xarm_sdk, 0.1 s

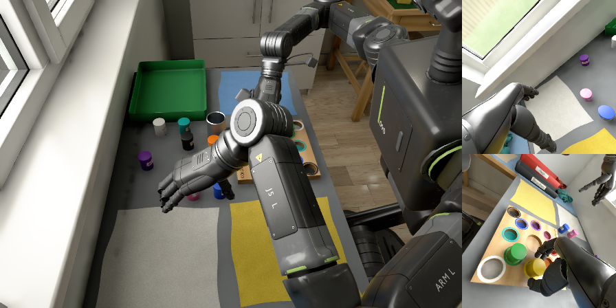R 350 -203 45, 0 0 -100, 26 97 0, 45, tips 16 17 125, 24 76 126, 7 76 125, -10 41 60, -22 41 53. L 529 143 177, 0 0 -100, -100 0 0, 96, tips 15 12 123, 21 -106 124, 4 -106 125, -13 -107 122, -28 -104 102. Base. Camera 476 502 687, -1 -67 -74, -100 1 0
right.set_servo_cartesian([350.1, -203.2, 44.9, -179.9, -0.2, 165.0])
right.set_gripper_position(394)
right.move_thumb(15.7, 16.7, 124.5)
right.move_index(24.1, 76.3, 125.7)
right.move_middle(6.6, 76.1, 125.2)
right.move_ring(-9.7, 41.1, 60.0)
right.move_little(-22.2, 40.7, 53.5)
left.set_servo_cartesian([529.2, 143.1, 176.7, 179.8, 0.1, -90.0])
left.set_gripper_position(850)
left.move_thumb(15.1, 12.0, 123.1)
left.move_index(21.1, -105.7, 124.2)
left.move_middle(4.0, -106.2, 125.3)
left.move_ring(-12.5, -106.9, 121.5)
left.move_little(-28.1, -104.4, 102.2)
base.move(0.0, 0.0, 0.0)

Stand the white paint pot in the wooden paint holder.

right.set_servo_cartesian([350.1, -203.1, 45.1, -179.9, -0.2, 165.0])
right.set_gripper_position(404)
right.move_thumb(15.6, 15.6, 124.5)
right.move_index(24.1, 77.1, 125.7)
right.move_middle(6.5, 76.9, 125.1)
right.move_ring(-9.7, 41.0, 62.8)
right.move_little(-22.0, 40.4, 57.2)
left.set_servo_cartesian([529.2, 143.3, 176.7, 179.9, 0.0, -90.0])
